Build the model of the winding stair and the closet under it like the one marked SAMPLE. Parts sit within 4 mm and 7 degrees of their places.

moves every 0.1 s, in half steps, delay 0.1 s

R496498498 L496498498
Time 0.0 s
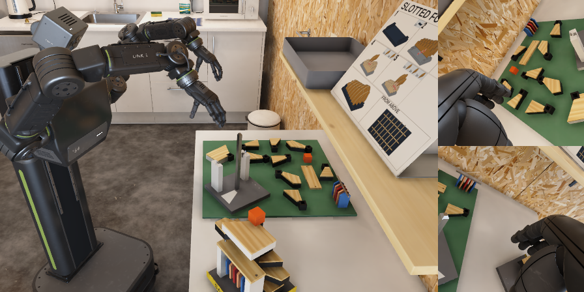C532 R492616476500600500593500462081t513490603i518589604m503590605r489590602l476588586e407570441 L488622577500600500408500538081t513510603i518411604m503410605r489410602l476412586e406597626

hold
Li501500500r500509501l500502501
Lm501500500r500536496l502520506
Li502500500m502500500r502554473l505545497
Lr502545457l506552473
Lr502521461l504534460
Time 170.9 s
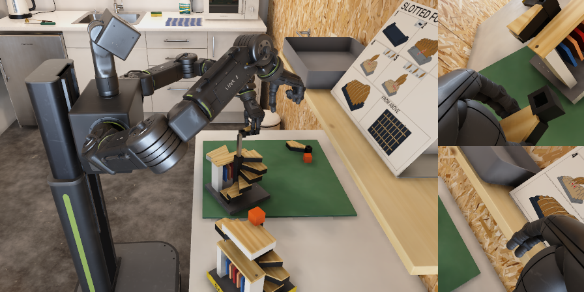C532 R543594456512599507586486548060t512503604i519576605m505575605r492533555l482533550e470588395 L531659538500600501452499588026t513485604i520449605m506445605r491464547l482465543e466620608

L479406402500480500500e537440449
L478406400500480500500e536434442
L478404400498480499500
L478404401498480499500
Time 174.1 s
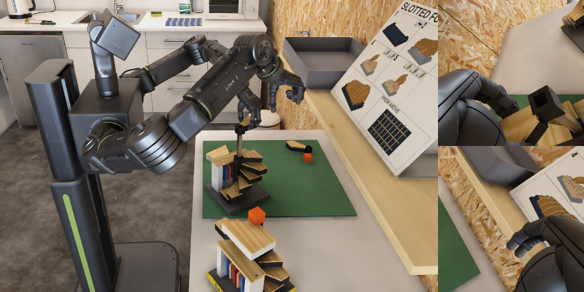C532 R543594455512599507586486548060t512503604i519576605m505575605r492533555l482533550e470588395 L524633499500600501429499570026t513485604i520449605m506445605r491464547l482465543e479597584

L497514501
hold
L497502501
hold
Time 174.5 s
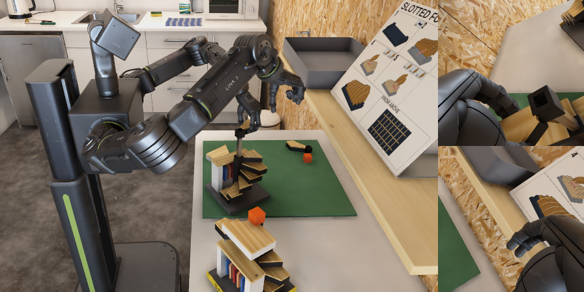C532 R543594455512599507586486548060t512503604i519576605m505575605r492533555l482533550e470588395 L524636499501600502429499570026t513486605i520449605m506445605r491464547l482465543e479598585

hold
hold
hold
hold
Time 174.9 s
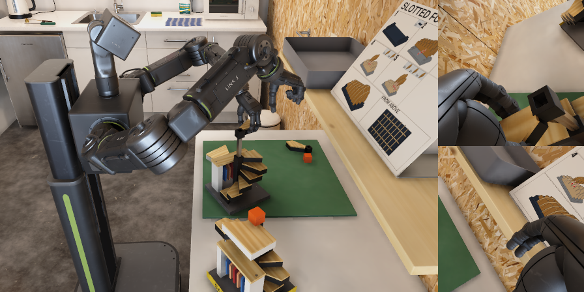C532 R543594455512599507586486548060t512503604i519576605m505575605r492533555l482533550e470588395 L524636499501600502429499570026t513486605i520449605m506445605r491464547l482465543e479599585

L497516501i499510497
L497534501503502499500
L497554501
L497564501
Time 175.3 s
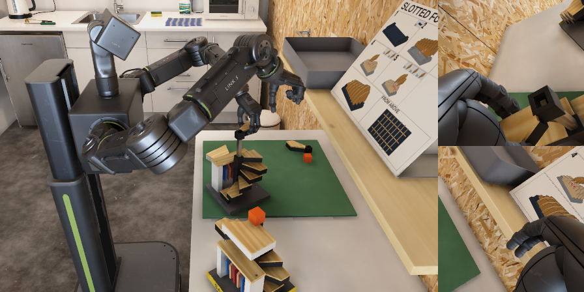C532 R543594455512599507586486548060t512503604i519576605m505575605r492533555l482533550e470588395 L524638499501600502429499570026t513486605i520449606m506445605r491464547l482465543e480599585

L497568501e507526503
L497568501
L497554501497500501500
L497542501
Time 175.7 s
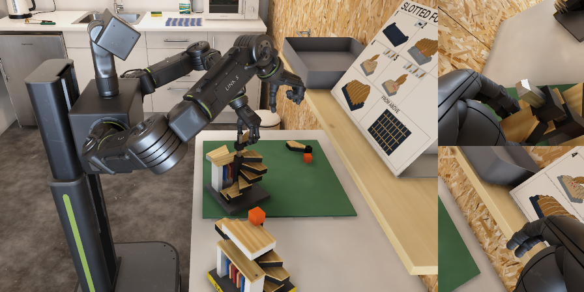C532 R543594455512599507586486548060t512503604i519576605m505575605r492533555l482533550e470588395 L524649499501600503429499570026t513486605i520449606m506445605r491464547l482465543e481604585

hold
L497512501
hold
hold
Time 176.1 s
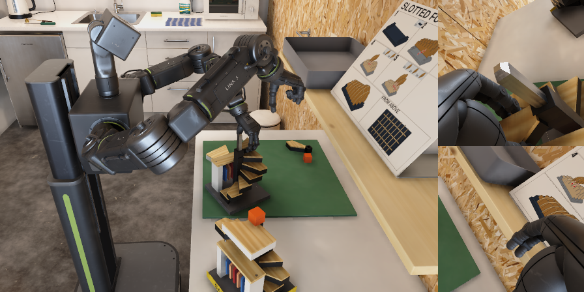C532 R543594456512599507586486548060t512503604i519576605m505575605r492533555l482533550e470588395 L524655499500600502429499570026t513486605i520449606m506445605r491464547l482465543e482606586

hold
hold
hold
hold
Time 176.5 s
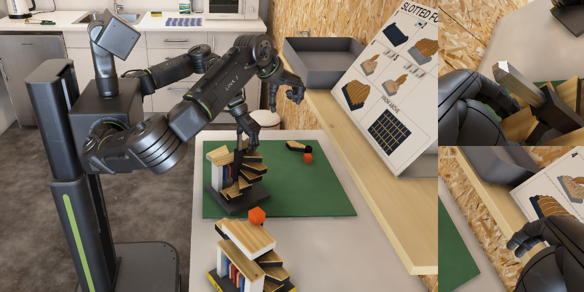C532 R543594455512599507586486548060t512503604i519576605m505575605r492533555l482533550e470588395 L524655499500600502429499570026t513486605i520449606m506445605r491464547l482465543e482607586

hold
hold
Lt502480496i498508497m499511496
L497500501t501492499i499503499m499505498
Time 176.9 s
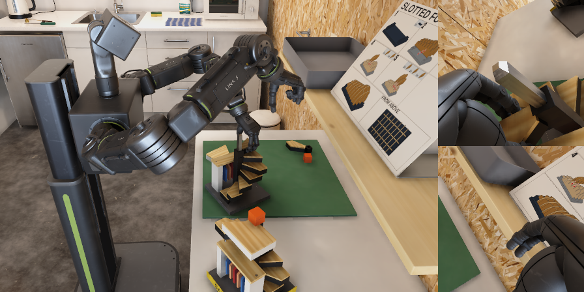C532 R543594455512599507586486548060t512503604i519576605m505575605r492533555l482533550e470588395 L524655499500600502429499570026t513486605i520449606m506445605r491464547l482465543e482607586

Lt500501500i500499500m500499500
L499496502t500501500
L499478502t500501500i500498500m501498500
L502456505499496502500t500502500i500498500m500498500
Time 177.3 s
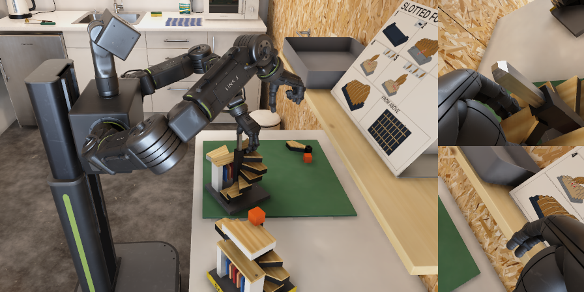C532 R543594455512599507586486548060t512503604i519576605m505575605r492533555l482533550e470588395 L524655499500600502429499571030t513488605i520448606m506444606r491464547l482465543e482607586

L512434517496484500500t500504500i500495500m500495500
L524422529494470499500t500507500i500485500m500489500r500500503l500500502
L537422539492460498500t500510500i500481500m500485500r500502505l500502504e482464511
L544432547492454498500t500513499i500480499m500483499r500501503l501503504e482466509
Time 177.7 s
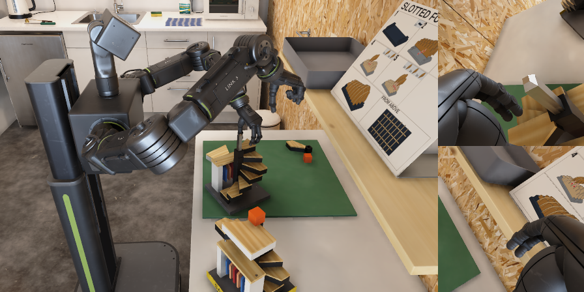C532 R543594455512599507586486548060t512503604i519576605m505575605r492533555l482533550e470588395 L526646501500600500424500566039t513492605i520441606m506439606r491464548l482465543e480603586

L547450551492452498500t500512499i500484499m499485499r500502504l501502504
L550472554490450498500t500507500r500501504l500500502
L553500558491450496500t500501500m500495500r500501503l500500502
L555522561491450496500r500500502
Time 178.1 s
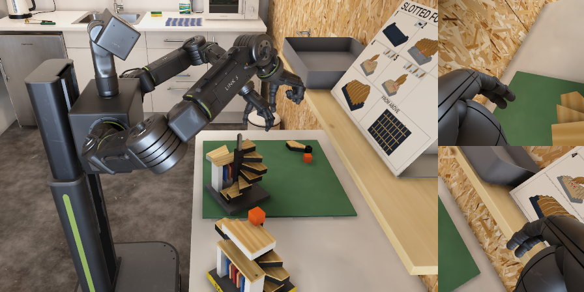C532 R543594455512599507586486548060t512503604i519576605m505575605r492533555l482533550e470588395 L534637508501600495410503544073t513505604i520419605m505420605r492466553l482467548e477599588

L556538564494452495500l500500501
L556546564494452495500l500500501
L556550564494452493500
L556550564493452492500e505522504
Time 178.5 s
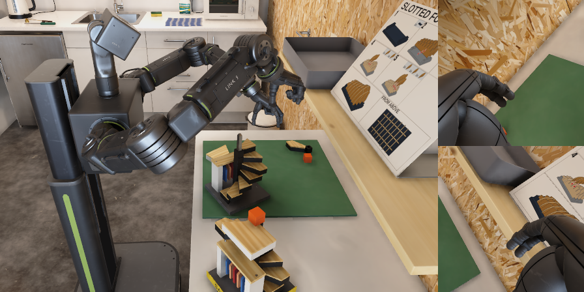C532 R543594456512599507586486548060t512503604i519576605m505575605r492533555l482533550e470588395 L543642518505600492402506517073t513504604i520418605m506418605r492466555l482467549e477602591

L556552564493452492500
L556552564493450492500
L556550564495450491500
L556552564495452491500
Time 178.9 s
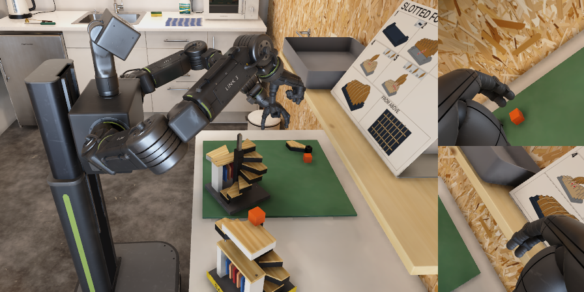C532 R543594456512599507586486548060t512503604i519576605m505575605r492533555l482533550e470588395 L553650529511599490401510490073t513504604i520418605m506418605r492466555l482467550e478605592

L557550562498452490500
L557552562498452490500
L555552561498452490500e521530474
L555552561498452490500e523532469
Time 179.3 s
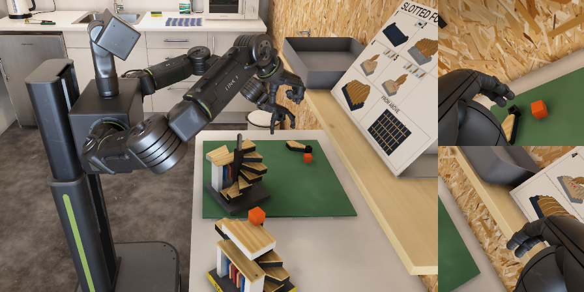C532 R543594456512599507586486548060t512503604i519576605m505575605r492533555l482533550e470588395 L562659539518598492408514463073t513504604i520418605m506418605r492466555l482467550e480611590

L555552561498452490500e527534462
L557550562499452488500e526538459
L557550562501452489500e527540451
L557550562501452489500
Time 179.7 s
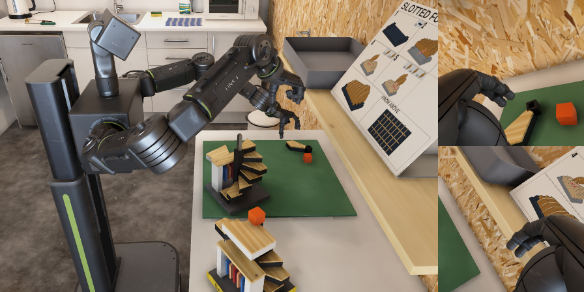C532 R543594456512599507586486548060t512503604i519576605m505575605r492533555l482533550e470588395 L572668550525597496422518440073t513504604i520418605m506418605r492466555l482467550e484616585

L558550560501452489500
L556550559502452490500
L549546551502458492500
L538536542503464493500
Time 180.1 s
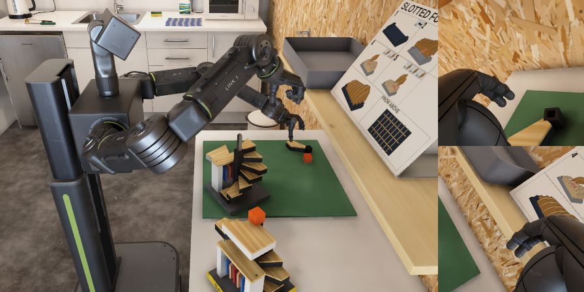C532 R543594456512599507586486548060t512503604i519576605m505575605r492533555l482533550e469588395 L582676560530595504442521421073t513504604i520418605m506418605r492466555l482467550e489623575

L523522526
L509510513502488496500
hold
hold
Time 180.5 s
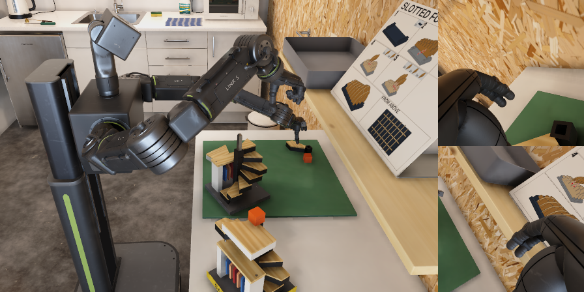C532 R543594455512599507586486548060t512503604i519576605m505575605r492533555l482533550e469588395 L587681566532594510456524414073t513504604i520418605m506418605r492466555l482467550e491629565

hold
hold
hold
L496498500
